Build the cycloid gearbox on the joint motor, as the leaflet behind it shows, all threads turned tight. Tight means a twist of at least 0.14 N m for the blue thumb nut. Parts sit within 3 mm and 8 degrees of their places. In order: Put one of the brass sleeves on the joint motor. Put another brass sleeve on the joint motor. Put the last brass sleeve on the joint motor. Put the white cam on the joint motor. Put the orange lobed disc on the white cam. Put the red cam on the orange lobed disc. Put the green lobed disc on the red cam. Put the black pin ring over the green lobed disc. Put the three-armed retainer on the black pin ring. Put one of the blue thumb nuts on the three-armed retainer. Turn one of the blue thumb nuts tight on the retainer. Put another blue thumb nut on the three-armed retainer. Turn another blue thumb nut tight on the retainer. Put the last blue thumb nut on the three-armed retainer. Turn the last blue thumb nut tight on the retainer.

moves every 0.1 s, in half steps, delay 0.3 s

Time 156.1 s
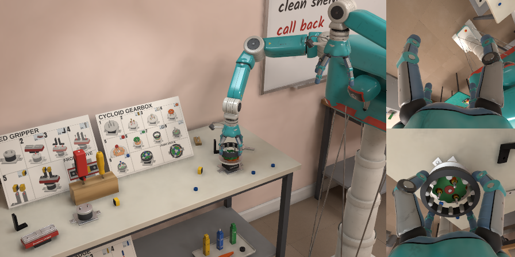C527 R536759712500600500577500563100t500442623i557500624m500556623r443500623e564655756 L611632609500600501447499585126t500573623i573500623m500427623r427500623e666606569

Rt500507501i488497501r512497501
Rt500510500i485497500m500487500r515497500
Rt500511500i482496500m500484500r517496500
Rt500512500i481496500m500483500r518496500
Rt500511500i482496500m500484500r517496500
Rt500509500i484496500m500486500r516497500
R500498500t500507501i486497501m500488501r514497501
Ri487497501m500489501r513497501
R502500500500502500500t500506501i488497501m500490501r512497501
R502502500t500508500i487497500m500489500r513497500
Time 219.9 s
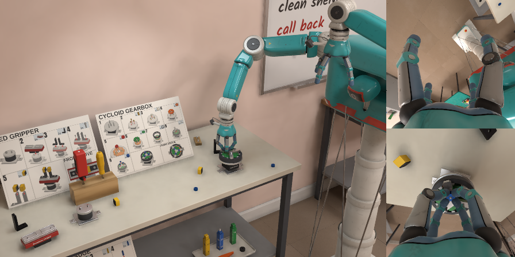C527 R531760714500600499600500496010t500488622i512500622m500512621r488500622e563652752 L611632609500600501447499585126t500573623i573500623m500427623r427500623e666606569

R502494500500568500500i463502466r536502468
R500494500500566500500i463502466r536502468
R500494500500542500500i463502466r536502468
Ri463502466r536502468
R502494500500506500500i463502466r536502468
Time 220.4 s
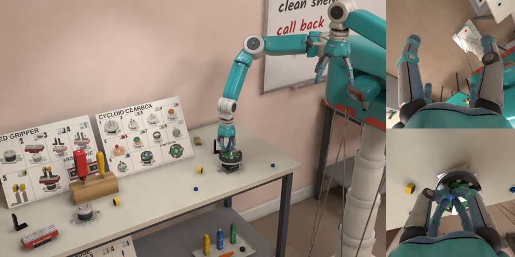C527 R531760714500600500580500440010t500488622i512500622m500512621r488500622e562651749 L611632609500600501447499585126t500573623i573500623m500427623r427500623e666606569

Ri463502466r536502468
Ri463502466r536502468
Rt500522484i469502476m500470477r530502477
Rt500508496i488501494m500488494r512501494
Rt500499500i501500500m500501500r499500500
Rt500498500i501500500m500502500r498500500
Rt500497499i502500499m500503499r497500499
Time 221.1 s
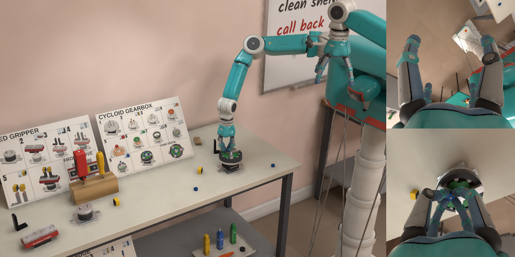C527 R531760714500600500572500431011t500488622i512500622m500512622r488500622e562650749 L611632609500600501447499585126t500573623i573500623m500427623r427500623e666606569

Rt500497500i502500499m500503500r496500500
Rt500493500i507500499m500507500r493500500
R500498502i508500500m500506501r494500501
Ri505500501
hold
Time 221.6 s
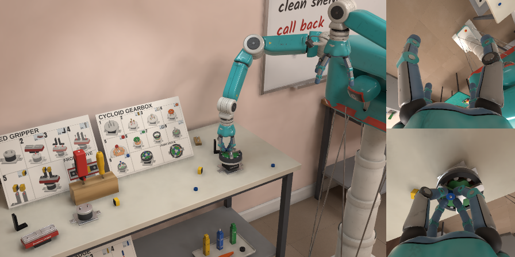C527 R531760714500600500571500430017t500484622i516500623m500515622r485500622e562650749 L611632609500600501447499585126t500573623i573500623m500427623r427500623e666606569

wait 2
R502494502
R502480502
R504464501500498500500
R516446500500492500500
R535438500500484500500
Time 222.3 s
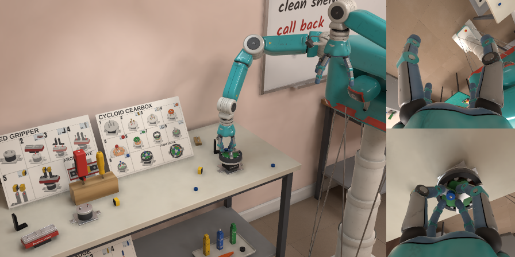C527 R531759714500600500571500430030t500478623i522500623m500521623r479500623e562650749 L611632609500600501447499585126t500573623i573500623m500427623r427500623e666606569

R564456500500474500500
R588480501500468500500e508472525
R597502501500464500500e508490527
R592514500498464500500
R589528502500464500500
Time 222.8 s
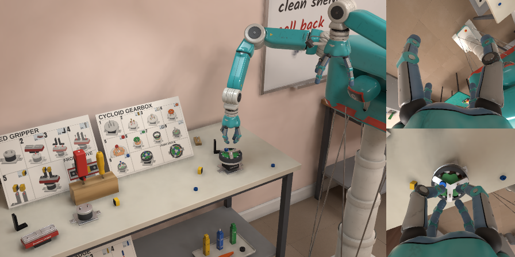C527 R539748714500600500579500438030t500478623i522500623m500521623r479500623e563639754 L611632609500600501447499585126t500573623i573500623m500427623r427500623e666606569

R582532500500464500500
R582540500500464500500
R580544500500466500500
R574544500500468500500
R566540500500472500500
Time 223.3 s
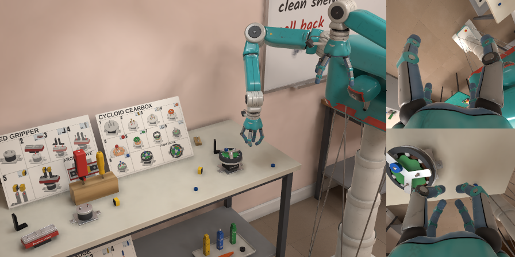C527 R563753714500600500595500468030t500478623i522500623m500521623r479500623e564641757 L611632609500600501447499585126t500573623i573500623m500427623r427500623e666606569

R553534500500478500500e499540486
R545530500500484500500e500538484
R533522501500490500500e501530487
R525514501500492500500e501520496
R513506501e502512498
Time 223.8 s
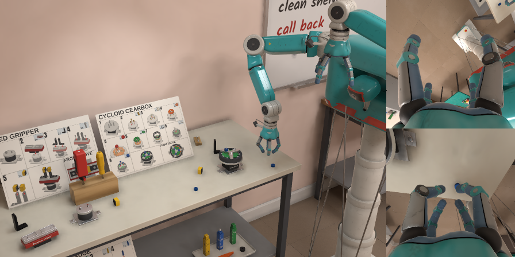C527 R580764714500600500600500493030t500478623i522500623m500521623r479500623e563652754 L611632609500600501447499585126t500573623i573500623m500427623r427500623e666606569

R504500501e500502498
hold
hold
hold
R500510502500488500500e503514503
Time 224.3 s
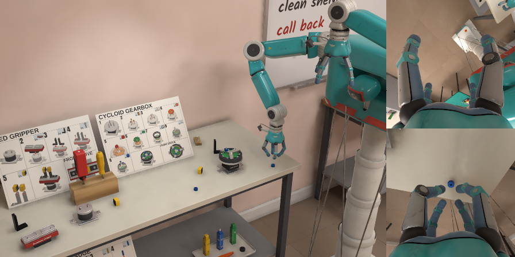C527 R586768714500600500600500501030t500478623i522500623m500521623r479500623e564657752 L611632609500600501447499585126t500573623i573500623m500427623r427500623e666606569

R500522502498476502500e505524505
R502526502498468500500e505528495
R502524500500464500500e503522493
R502526502500462500500e505526493
R502526502500462500500e504524491
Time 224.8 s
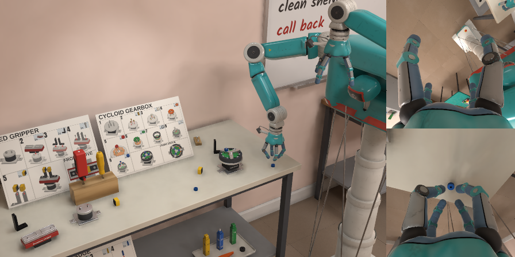C527 R586771714500600500600500510030t500478623i522500623m500521623r479500623e564659752 L611632609500600501447499585126t500573623i573500623m500427623r427500623e666606569

R502526502500464500500e504524491
R500526502500470502500e505524497
R500520500500480502500e505520497
R502516502
R500508500500498500500
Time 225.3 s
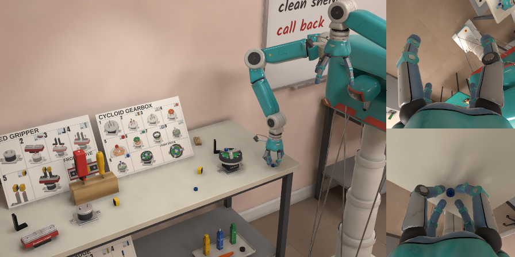C527 R587779714500600500589500545030t500478623i522500623m500521623r479500623e565665750 L611632609500600501447499585126t500573623i573500623m500427623r427500623e666606569

hold
Rm500501501r499500501
hold
Rm500502501r498500501
R502504502
Rt500503501i496500501m500497501r503500501
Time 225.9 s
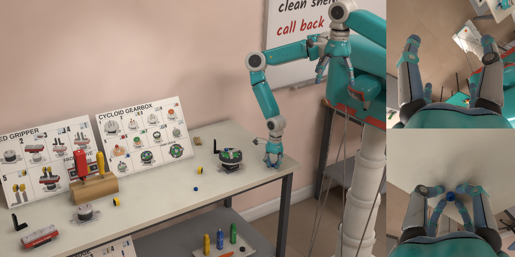C527 R587782714500600500586500551030t500478623i522500623m500521623r479500623e566668749 L612632609500600501447499585126t500573623i573500623m500427623r427500623e666606569

Rt500510500i495500500m500496500
Rt500505500r504500500
Rt500505500i494500500m500495500r506500500
Rt500503500i495500500m500495500
Ri495500500r505500500
Rt500506497i491500496m500492496r508500496
Rt500513493i482500490m500482490r518500490
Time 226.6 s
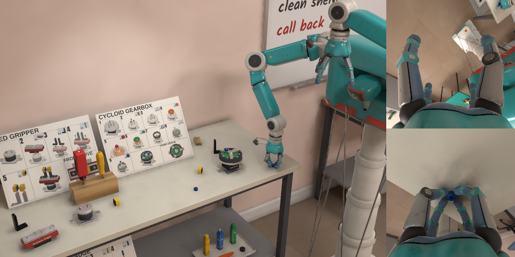C527 R587782714500600500586500551020t500484623i518500623m500518623r482500623e566668750 L612632609500600501447499585126t500573623i573500623m500427623r427500623e666606569

Rt500517490i477500485m500476485r522500486
hold
Rt500516490i477500485m500476485r521500486
hold
Rr521500487
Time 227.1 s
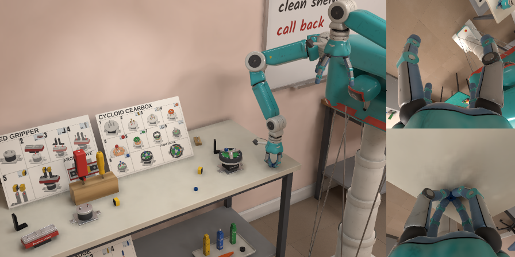C527 R586782714499600500586500551012t500488622i513500622m500514622r488500621e566668750 L611632609500600501447499585126t500573623i573500623m500427623r427500623e666606569

hold
Re508514519
Re517526537
Re520528545
Re522528544
Ri477500485m500476484r521500486e526530541
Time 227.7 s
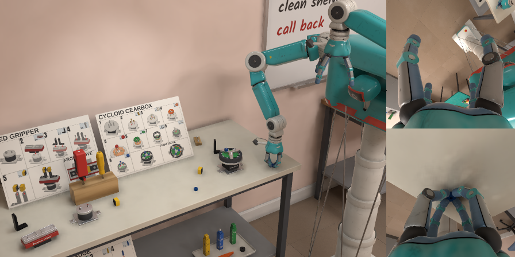C527 R586782714499600500586501551011t500489622i513500622m500513622r488500621e566669751 L612632609500600501447499585126t500573623i573500623m500427623r427500623e666606569

Re528532541
Re529532539
Re523524528
Rt500517490m500475484r522500486
Rt500517489i476500484
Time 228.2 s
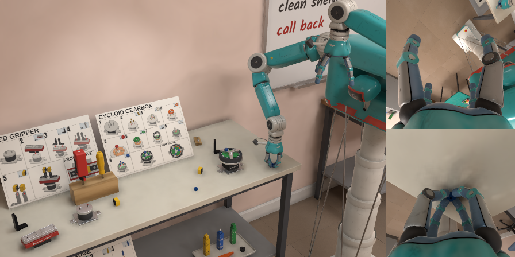C527 R586782714499600500586501551011t500489622i513500622m500513622r488500621e572676763 L612632609500600501447499585126t500573623i573500623m500427623r427500623e666606569

hold
hold
R502484502
R503466503500498498500
R500456502500486500500
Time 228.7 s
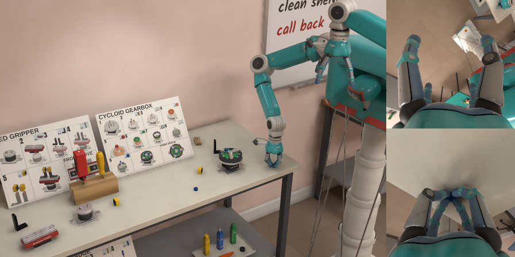C527 R586782714499600500586501551011t500489622i513500622m500513622r488500621e575679766 L612632609500600501447499585126t500573623i573500623m500427623r427500623e666606569

R500458502500474500500
R497464505500468500500
R493468506500464500500
R494472508500462500500
R492474510500462500500
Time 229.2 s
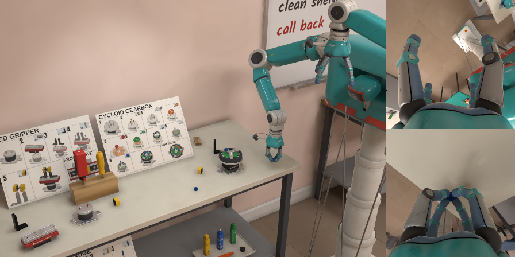C527 R586774715500600500579500562011t500489622i513500622m500513622r488500621e573673768 L612632609500600501447499585126t500573623i573500623m500427623r427500623e666606569

R490476510500462500500
R489480513500462500500e491470498
R489482513500462500500
R489482513500464500500
R487484513502464500500
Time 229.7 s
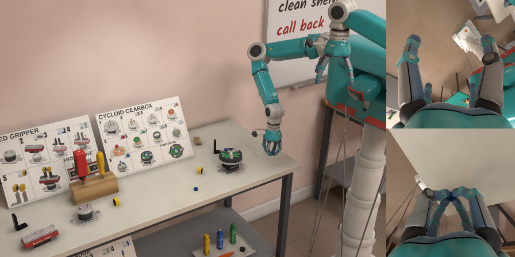C527 R584767717500600500552500585011t500489622i513500622m500513622r488500621e571665769 L612632609500600501447499585126t500573623i573500623m500427623r427500623e666606569

R487486513500462500500
R485488516500462500500
R485488516500462500500
R487490513500462500500i477500485m501475483r521500487e496476499
R487490513500462500500
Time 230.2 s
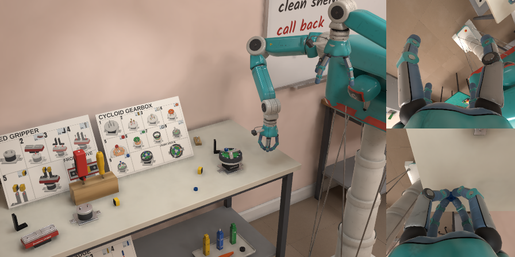C527 R580764720500600500520500598011t500489622i513500622m500513622r488500621e570658770 L611632609500600501447499585126t500573623i573500623m500427623r427500623e666606569

R487488513500462500500
R487488513500464500500
R487490513500462500500
R487490513500462500500
R484490512500462500500
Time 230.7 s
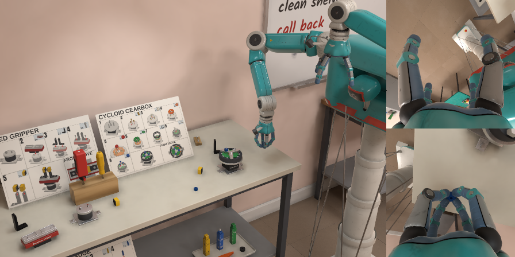C527 R576761724500600500484500599011t500489622i513500622m500513622r488500621e569652770 L611632609500600501447499585126t500573623i573500623m500427623r427500623e666606569

R484490510500464500500e496480493 Le502500500
R483490508500462500500
R485490505500462500500
R483490506500462500500
R484490504500466500500m501475483
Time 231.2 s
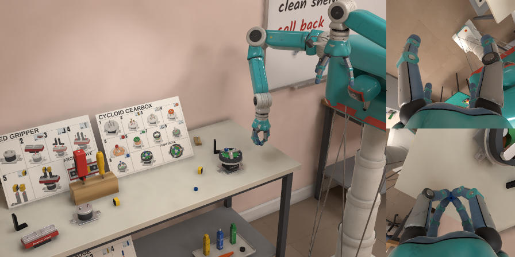C527 R571759727500600499452500588011t500489622i513500622m500513622r488500621e569647770 L611632609500600501447499585126t500573623i573500623m500427623r427500623e666606569

R490494502500478500500m501475483
Rm501475483
Rm501475483
Rm501475483
R500496500500498502500m501475483
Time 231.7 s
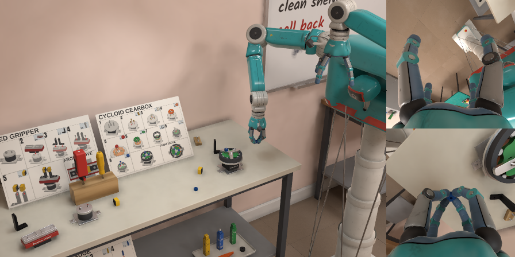C527 R568758728500600499430500571011t500489622i513500622m500513622r488500621e568644769 L611632609500600501447499585126t500573623i573500623m500427623r427500623e666605569

R492494502500484502500m501475483
R486492501500470500500m501475483
R482492500500464500500m501475483e500498500
R481492498500462500500m501475482
R481492498500462500500m501475482
R481494496500462500500m502475483
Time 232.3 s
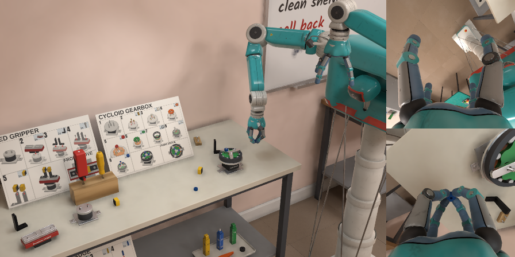C527 R566757728500600500422500562011t500489622i513500622m500513622r488500621e568643768 L611632609500600501447499585126t500573623i573500623m500427623r427500623e666605569

R482494494500462500500m502475483
R482494494500462500500i476500485m502474483e496498491
R480494494500462500500m502474483e500504502
R482494494500462500500m502474483
R482494494500462500500i477500485m502474482
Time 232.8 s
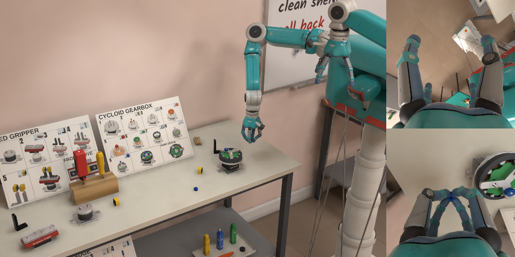C527 R560756727500600499405500531011t500489622i513500622m500513622r488500621e567642767 L611632609500600501447499585126t500573623i573500623m500427623r427500623e666605569

R481494490500462500500m502475483
R481496488500464500500m502475483r520500488
R481496488500462500500m502475483
R481494490500462502500m502475483
R481494490500462502500m502475483
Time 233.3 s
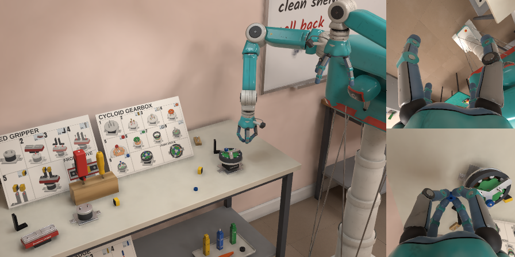C527 R555755724500600500400500496011t500489622i513500622m500513622r488500621e567642765 L611632609500600501447499585126t500573623i573500623m500427623r427500623e666605569

R481496488500462500500i478500486m502475484
R482496486500462500500m502475484
R480496484500462500500m502475484
R480496484500462500500m502475483
R480496484500462500500m502475483
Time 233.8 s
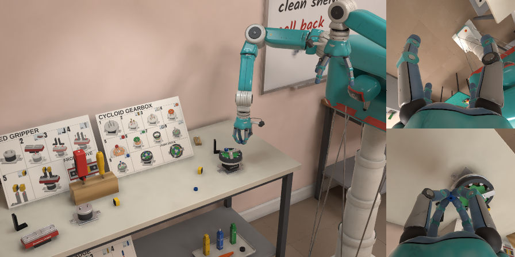C527 R550754722500600500406500465011t500489622i513500622m500513622r488500622e565642762 L611632609500600501447499585126t500573623i573500623m500427623r427500623e666605569

R480498484500464500500m502475483r519500488
R480498484500466500500m502475483
R482498486500470500500m502475484e494504483
R490496492m502475483e497500488
R498496498500494500500m502475483e499500496
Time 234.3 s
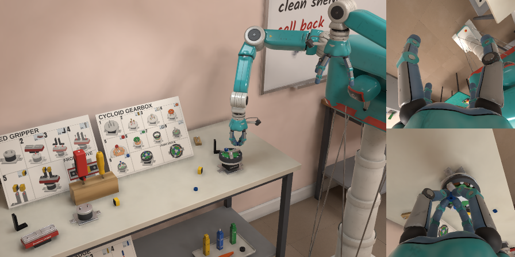C527 R544754717500600500426500433011t500489622i513500622m500513622r488500622e564644758 L611632609500600501447499585126t500573623i573500623m500427623r427500623e666605569

Rm502475483e500502500
Rm502475483
Rm502475483
Rm502475483
Rm502475483
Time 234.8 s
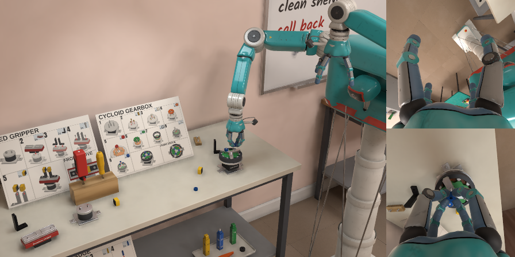C527 R541754715500600500436500423011t500489622i513500622m500513622r488500622e564645755 L611632609500600501447499585126t500573623i573500623m500427623r427500623e666605569

Rm502475483
R502498500m502475483
R502504500m502475483
R502512500m502475483
R502514502m502475483
R502512502m502475483
R500510500m502475483
R500510500m502475483
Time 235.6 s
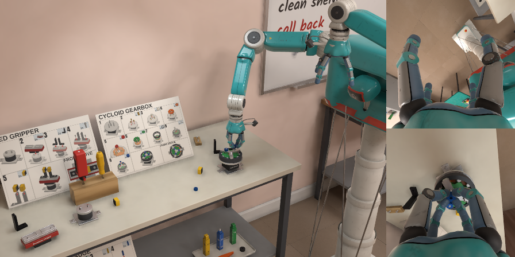C527 R541756714500600500436500423011t500489622i513500622m500513622r488500622e563646755 L611632609500600501447499585126t500573623i573500623m500427623r427500623e666605569

R502508500m502475483
R502506502m502475483
Rm502475483
Rm502475483
Rm502475483
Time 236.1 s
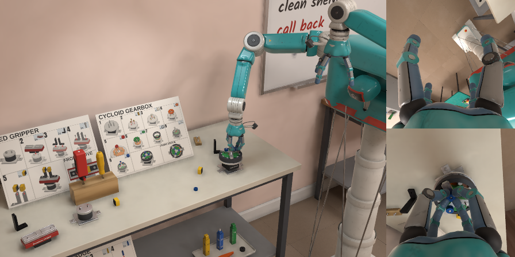C527 R541759715500600500436500423011t500489622i513500622m500513622r488500622e563648754 L611632609500600501447499585126t500573623i573500623m500427623r427500623e666605569

Rm502475483
R502500500500508502500m502475483
R500500500500546502500m502475483
R500498500500586500500m502475483e499496494
R500498500500608500500m502475483
R500498500500612500500m502475482
R500498500498610500500m502475483
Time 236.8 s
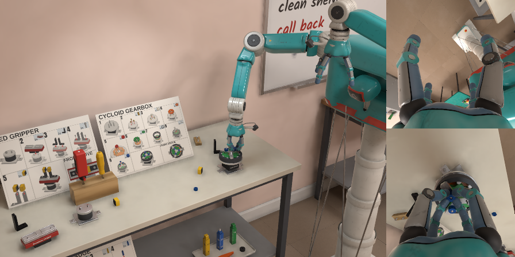C527 R542760714500600500421500439011t500489622i513500622m500513622r488500622e563648754 L612632609500600501447499585126t500573623i573500623m500427623r427500623e666605569

R500498502498612500500m502475483e499494496
R500498502500612500500m502475483
R500498502502610500500m502475483
R500498502500610500500m502475483
R500498502500612500500m502475483
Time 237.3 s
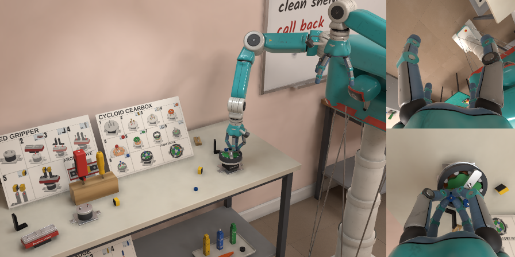C527 R542759714500600499404500526011t500489622i513500622m500513622r488500622e563647753 L612632609500600501447499585126t500573623i573500623m500427623r427500623e666605569

R500498502500612500500m502475483e498494490
R500498502500612500500m502475483
R500498502500610500500m502475483
R503498503500612500500m502475483e501504506
R503498503500610500500m502475483
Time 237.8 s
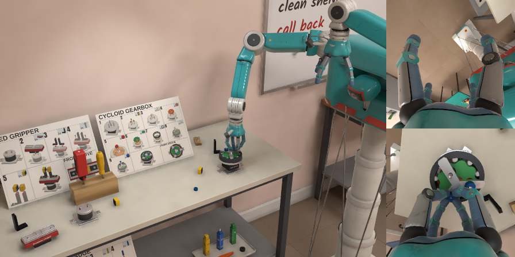C527 R541760714500600500483500598011t500488622i513500622m500513622r488500622e563647751 L611632609500600501447499585126t500573623i573500623m500427623r427500623e666605569

R503498503500610500500m502475483
R502498502502612500500m502475483
R502498502502612500500m502475483
R502498502500612500500m502475483
R502498502500610500500m502475483e500504502
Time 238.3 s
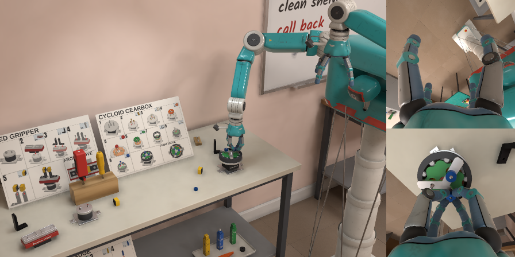C527 R541760714499600499575501566011t500488622i513500622m500513622r488500622e563646751 L611632609500600501447499585126t500573623i573500623m500427623r427500623e666606569

R502498502500610500500m502475483
R502498502500612500500m502475483
R504498501500612500500m502475483
R504498501500610500500m502475483
R504498501498610500500m502475483
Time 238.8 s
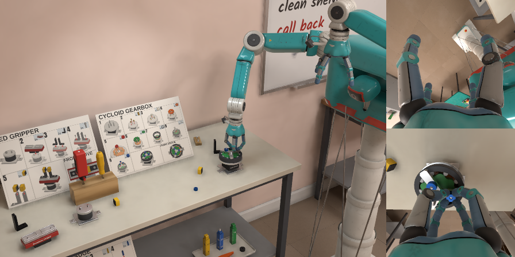C527 R541760714500600500598500480011t500488622i513500622m500513622r488500622e562646751 L611632609500600501447499585126t500573623i573500623m500427623r427500623e666606569

R502498502498610500500m502475483
R502498500500612500500m502475483
R502498500500604500500m502475483
R502498500500566500500m502475483
Rm502475483
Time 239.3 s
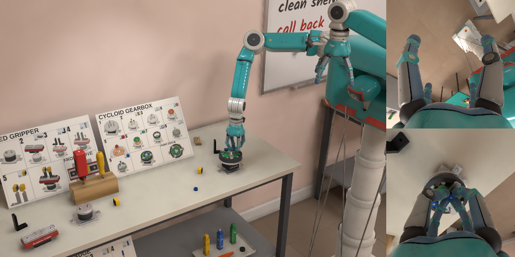C527 R541760715499600500524500403011t500489622i513500622m500513622r488500622e562646750 L611632609500600501447499585126t500573623i573500623m500427623r427500623e666606569

Rm502475483
Rm502475483
Rt500514492i482500490m502480488r515500492
R502496500t500505498i494500497m501493497r505500498
Rt500499500i501500500m500501500r499500500
Rt500498500i502500500m500502500r498500500
Rt500497500i503500500m500503500r497500500
Rt500496500i504500500m500504500r496500500
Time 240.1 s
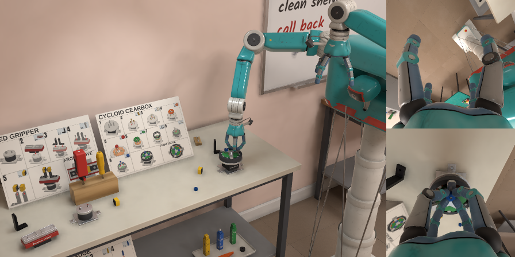C527 R541759714500600500485500401014t500487623i514500622m500514622r486500622e562645749 L611632609500600501447499585126t500573623i573500623m500427623r427500623e666606569

Rt500494500i505500500m500505500r495500500
Ri504500501m500504501
Ri503500501r497500501
hold
hold
R500494502i501500500r499500500
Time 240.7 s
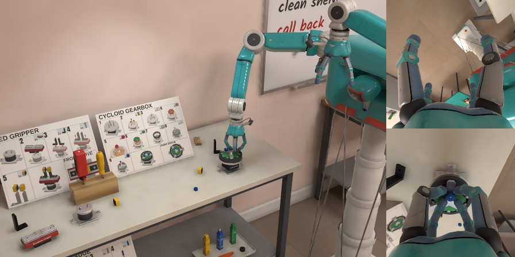C527 R541759714500600500485500401026t500480623i519500622m500520622r481500622e562645749 L611632609500600501447499585126t500573623i573500623m500427623r427500623e666606569

Rt500499501
R502492502500496500500
R502492500500482500500
R502494500500446500500
R502496502500412500500
R502496502500396500500
